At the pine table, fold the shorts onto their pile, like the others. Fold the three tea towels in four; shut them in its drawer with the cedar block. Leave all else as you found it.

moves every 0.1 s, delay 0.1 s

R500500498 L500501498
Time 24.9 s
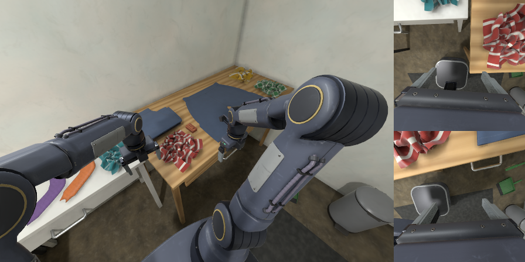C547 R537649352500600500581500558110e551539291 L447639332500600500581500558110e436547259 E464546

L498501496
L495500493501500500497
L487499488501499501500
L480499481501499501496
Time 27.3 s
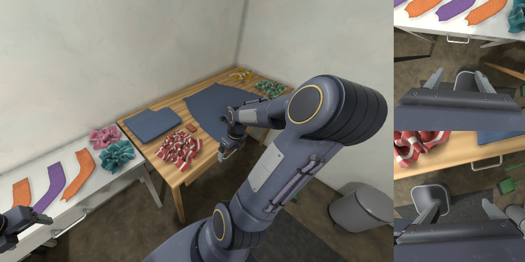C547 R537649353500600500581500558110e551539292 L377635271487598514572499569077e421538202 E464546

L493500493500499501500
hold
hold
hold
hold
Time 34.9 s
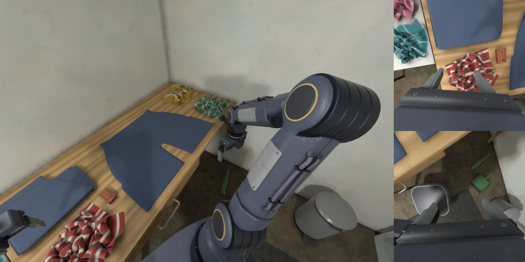C546 R538649355500600500581500558110e551539296 L375635272486598514571500570077e421538205 E464546

R501501501 L501500501 E507501
E530503
E562506
E591509
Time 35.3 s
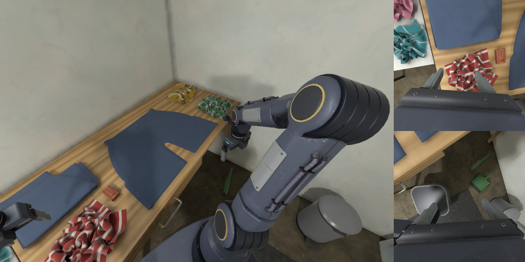C547 R545648353500600500584500554110e554539294 L378635279487598515575500566077e419538210 E467546

E603510
E594510
E564507
hold
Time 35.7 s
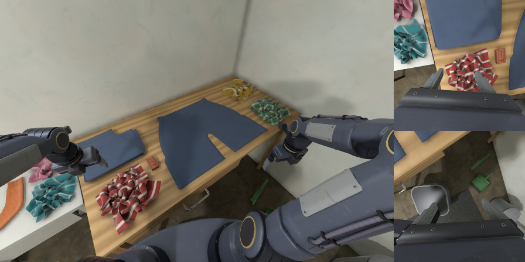C549 R592647323500600500599500514110e576538265 L409634325495598519596500529077e419537245 E492548

hold
hold
L501500499
hold
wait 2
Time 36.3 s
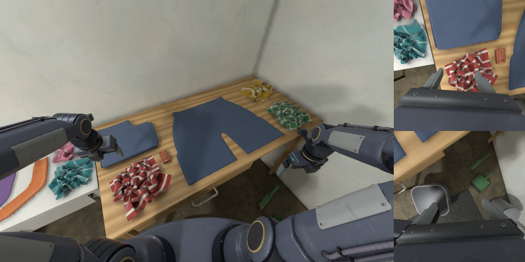C550 R596647319500600500600500509110e578538262 L414634329496598519597500524077e420537248 E494549

R501497499e500497501 L502496499e501496505
R501490499e500490501 L502489499e501489505
R501501499 L501500499
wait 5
B501499500
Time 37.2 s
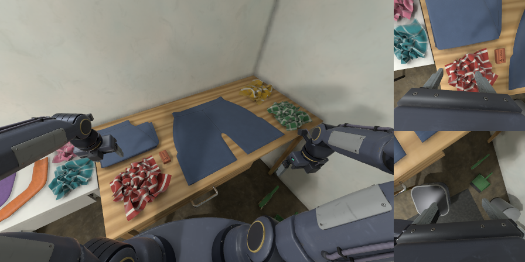C550 R596647318500600500600500509110e578538261 L414633329496598519597500524077e420537248 E494549

B502497500
B503495500
B499501500
B499502500
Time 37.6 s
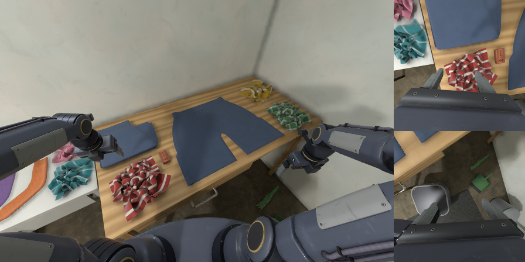C550 R596647318500600500600500509110e578538262 L414633329495598519597500524077e419537248 E494549

R499500500 L500501500
R499500500
hold
L500500499
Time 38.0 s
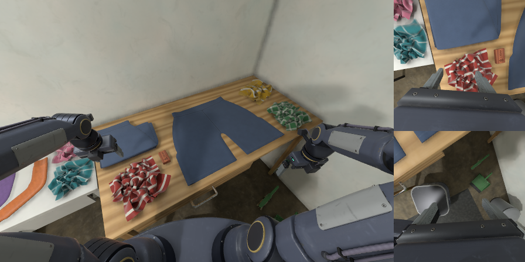C550 R596647318500600500600500509110e577538261 L414633329496598519597500524077e419537248 E494549

hold
hold
hold
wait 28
B492497500
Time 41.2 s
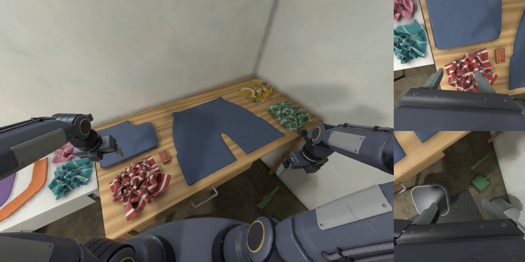C550 R596647318500600500600500509110e577538261 L413633328496598519597500524077e419537248 E494549

B480491500
B470486500
B470486500
B479490500
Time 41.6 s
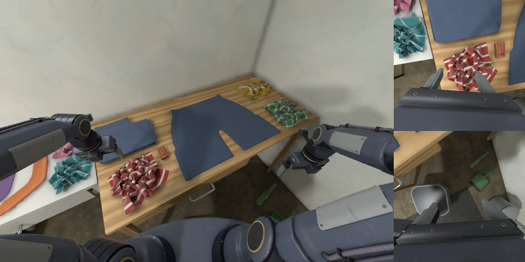C550 R596647318500600500600500509110e577538262 L414633328495598519597500524077e418537248 E494549

hold
hold
hold
hold
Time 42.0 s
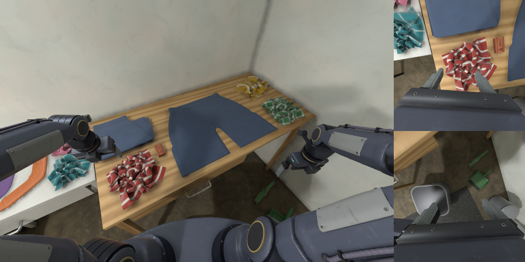C550 R595647316500600500600500509110e576538257 L412634326496598519597500524077e418537244 E494549

hold
hold
hold
R500500499
R500496499e503498510 L500496498e502495513
